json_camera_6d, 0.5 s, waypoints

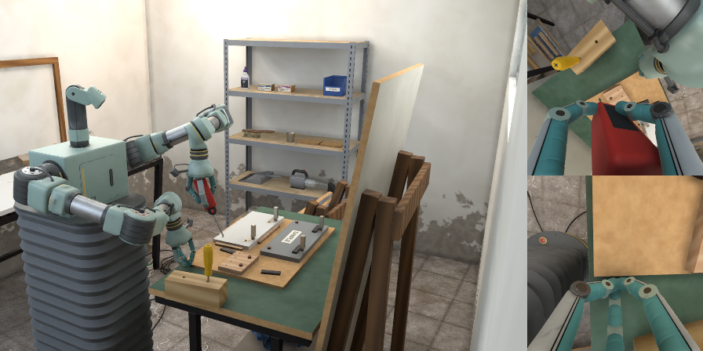R -282 318 1812, 22 91 36, 60 17 -78, 0, tips 0 -1 142, 2 8 147, -7 3 147. L -207 87 1658, 2 97 26, -89 -10 45, 30, tips 0 9 139, 15 -28 144, -28 2 144. Base. Camera 859, 1 -96 -29
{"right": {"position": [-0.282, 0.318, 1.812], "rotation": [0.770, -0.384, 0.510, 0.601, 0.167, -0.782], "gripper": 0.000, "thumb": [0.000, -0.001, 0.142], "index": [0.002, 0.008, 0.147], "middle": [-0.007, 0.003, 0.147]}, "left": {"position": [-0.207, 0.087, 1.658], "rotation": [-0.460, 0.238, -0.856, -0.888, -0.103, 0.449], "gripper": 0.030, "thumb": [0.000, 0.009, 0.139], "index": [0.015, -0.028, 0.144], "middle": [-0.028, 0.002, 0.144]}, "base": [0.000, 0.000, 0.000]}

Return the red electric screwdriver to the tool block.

{"right": {"position": [-0.332, 0.301, 1.737], "rotation": [0.746, -0.483, 0.458, 0.604, 0.202, -0.771], "gripper": 0.059, "thumb": [0.000, 0.027, 0.118], "index": [-0.037, -0.021, 0.096], "middle": [0.036, -0.021, 0.095]}, "left": {"position": [-0.208, 0.086, 1.657], "rotation": [-0.460, 0.239, -0.855, -0.888, -0.101, 0.449], "gripper": 0.015, "thumb": [0.003, 0.004, 0.136], "index": [-0.018, -0.005, 0.118], "middle": [0.005, -0.003, 0.134]}, "base": [0.000, 0.000, 0.000]}
